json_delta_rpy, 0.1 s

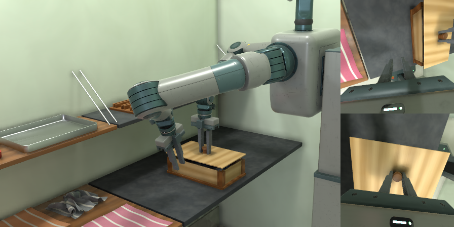R 502 4 122, 0 0 -100, -100 1 0, 31. L 447 269 158, 0 -34 -94, 0 -94 34, 30. Base. Camera -551 1476 816, 63 -73 -27, -77 -64 -4

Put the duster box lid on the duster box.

{"right": {"position": {"x": 0.0, "y": 0.1, "z": -1.9}, "grip": 0.01}}
